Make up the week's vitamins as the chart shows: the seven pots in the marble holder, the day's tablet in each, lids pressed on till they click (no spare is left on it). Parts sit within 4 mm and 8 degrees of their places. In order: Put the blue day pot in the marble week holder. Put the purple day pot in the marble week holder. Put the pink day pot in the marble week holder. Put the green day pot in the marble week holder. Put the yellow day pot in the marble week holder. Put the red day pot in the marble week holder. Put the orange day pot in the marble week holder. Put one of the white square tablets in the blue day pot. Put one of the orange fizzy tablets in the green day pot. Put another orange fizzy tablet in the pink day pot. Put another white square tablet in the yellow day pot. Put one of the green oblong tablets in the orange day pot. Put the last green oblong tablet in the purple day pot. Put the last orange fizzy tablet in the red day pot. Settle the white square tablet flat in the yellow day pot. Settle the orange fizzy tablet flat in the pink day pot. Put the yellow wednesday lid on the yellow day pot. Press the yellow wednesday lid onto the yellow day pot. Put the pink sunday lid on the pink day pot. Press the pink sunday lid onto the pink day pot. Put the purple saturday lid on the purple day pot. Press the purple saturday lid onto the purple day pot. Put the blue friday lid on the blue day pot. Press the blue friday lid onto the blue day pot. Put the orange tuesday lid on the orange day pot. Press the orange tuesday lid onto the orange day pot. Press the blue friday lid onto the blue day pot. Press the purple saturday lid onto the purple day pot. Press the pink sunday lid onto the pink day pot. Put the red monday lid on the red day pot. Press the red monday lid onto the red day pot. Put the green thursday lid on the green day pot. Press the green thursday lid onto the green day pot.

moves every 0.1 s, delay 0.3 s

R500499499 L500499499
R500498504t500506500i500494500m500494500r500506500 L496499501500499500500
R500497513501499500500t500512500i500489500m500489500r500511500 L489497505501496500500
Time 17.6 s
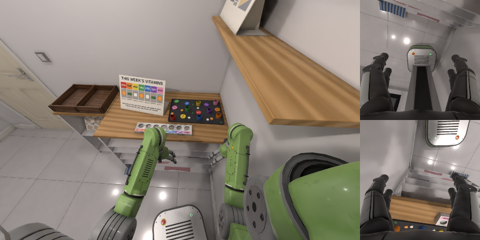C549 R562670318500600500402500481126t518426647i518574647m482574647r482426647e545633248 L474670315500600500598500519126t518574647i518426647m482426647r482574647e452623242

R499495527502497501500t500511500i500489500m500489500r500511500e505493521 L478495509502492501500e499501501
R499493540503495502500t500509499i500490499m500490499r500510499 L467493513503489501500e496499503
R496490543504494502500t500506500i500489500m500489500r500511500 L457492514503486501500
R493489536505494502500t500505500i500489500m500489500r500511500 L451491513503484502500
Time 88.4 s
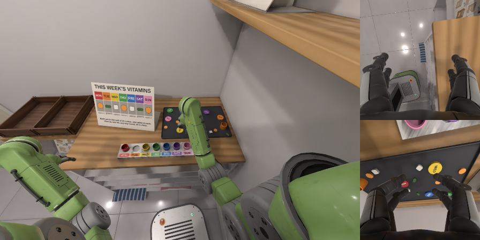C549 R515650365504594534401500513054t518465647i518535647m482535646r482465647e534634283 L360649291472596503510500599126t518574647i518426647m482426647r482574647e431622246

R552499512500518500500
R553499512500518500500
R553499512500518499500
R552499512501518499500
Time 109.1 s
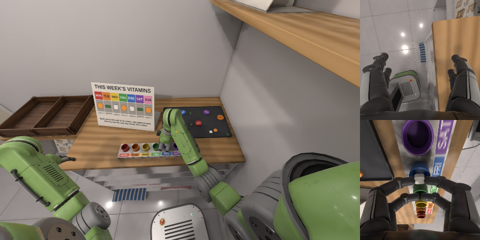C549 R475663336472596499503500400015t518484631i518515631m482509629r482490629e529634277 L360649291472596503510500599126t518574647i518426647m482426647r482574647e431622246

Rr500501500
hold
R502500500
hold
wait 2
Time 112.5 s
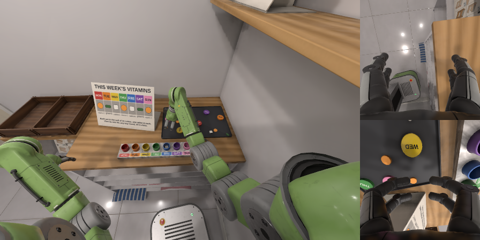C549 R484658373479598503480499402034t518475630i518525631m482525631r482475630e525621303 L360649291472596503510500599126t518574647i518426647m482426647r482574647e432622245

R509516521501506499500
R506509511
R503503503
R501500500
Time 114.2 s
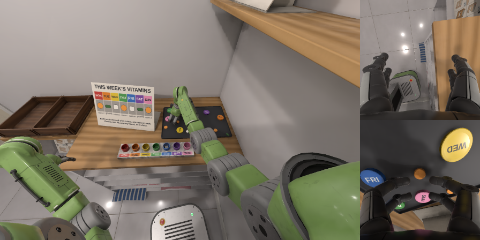C549 R492671393485599508453500412034t518475630i518525631m482525631r482475630e525615315 L360649291472596503510500599126t518574647i518426647m482426647r482574647e432622245

hold
hold
R501500499
Rt500505500i500497500m500497500r500503500
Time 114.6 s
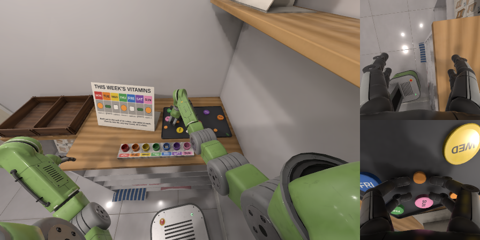C549 R491675393485599508453500412034t518475630i518525631m482525631r482475630e525615314 L360649291472596503510500599126t518574647i518426647m482426647r482574647e432622245

Rt500507500i500491500m500492500r500508500
Ri500490500m500490500r500510500
Ri500495500m500495500r500505500
Rt500498500m500495500r500504500
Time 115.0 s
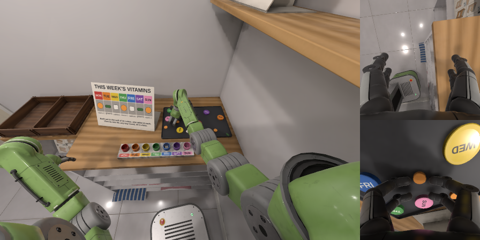C549 R491675393485599508453500412030t518477631i518524631m482524630r482476630e525615314 L360649291472596503510500599126t518574647i518426647m482426647r482574647e432622245

Rt500499499i500497498m500499499r500501499
R501499499t500501498i500494497m500496498r500504498
R501495499t500501499r500503498
R501491499t500504499i500494498m500495498r500505498
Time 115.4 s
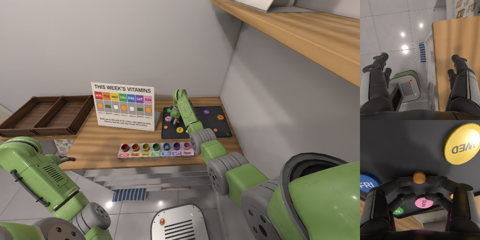C549 R491675393485599508453500412022t518480631i518518631m482516631r482484630e525615314 L360649291472596503510500599126t518574647i518426647m482426647r482574647e432622245

R501485499t500505499r500504499
R501481499t500506498i500493498m500496499r500505499
R501475499r500503500
R500472497t500504499i500495499m500500501r500499501
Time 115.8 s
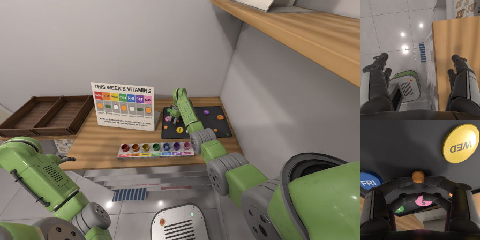C549 R491673393485599508453500412019t518480630i518515630m482512628r482488628e525615314 L360649291472596503510500599126t518574647i518426647m482426647r482574647e432622245

R495472489i500495498
R489477479
R483486468t500503498
R478494459m500501500
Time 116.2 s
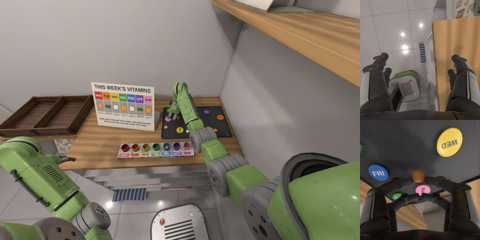C549 R491662392485598509453501412018t518481631i518516631m482510628r482491628e525613314 L360649291472596503510500599126t518574647i518426647m482426647r482574647e432622245

R476499454m500502501
R474500453t500502499i500496498r500499501
R474501453m500502501r500498501
R474501452
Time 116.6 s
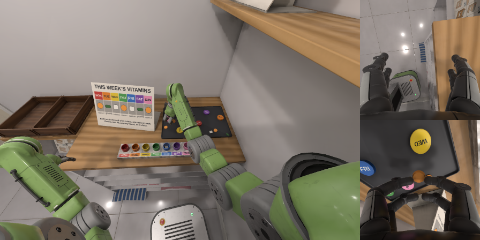C549 R483657378485598509453501412018t518481631i518516631m482510629r482489629e522618307 L360649291472596503510500599126t518574647i518426647m482426647r482574647e432622245

R474500452
R474500453
R475501455i500495498m500499500r500501500
R478504459t500503498m500499499
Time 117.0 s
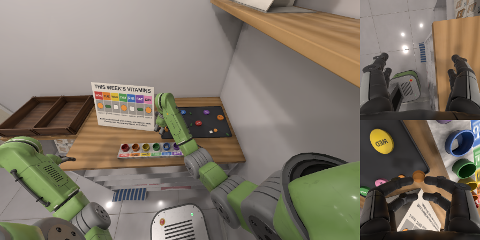C549 R472657359485598509453501412018t518481631i518515631m482512630r482488630e520625295 L360649291472596503510500599126t518574647i518426647m482426647r482574647e432622245

R484511469
R491517481
R496515491
R500508497
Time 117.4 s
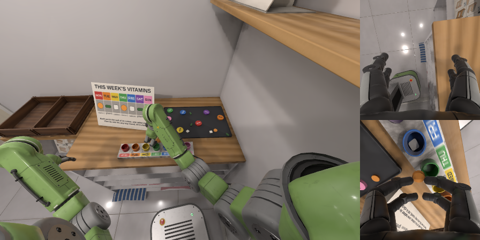C549 R462658342485598509453501412018t518481631i518515631m482512629r482488630e517629285 L360649291472596503510500599126t518574647i518426647m482426647r482574647e432622246

R501503499
hold
R501500499
hold
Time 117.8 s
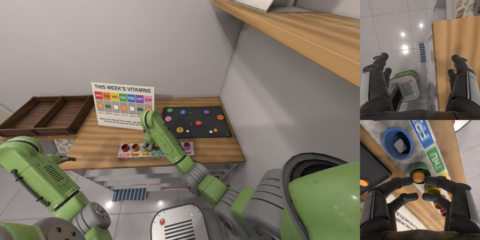C549 R460664339485599508453500412018t518481631i518515631m482511629r482489630e517632281 L360649291472596503510500599126t518574647i518426647m482426647r482574647e432622246

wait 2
Rt500501499i500498499
Rt500501500i500499500
Rt500499500i500501500m500501500r500499500
R501498499t500498500i500502500m500502500r500498500
R500493500t500497500i500503500m500503500r500497500
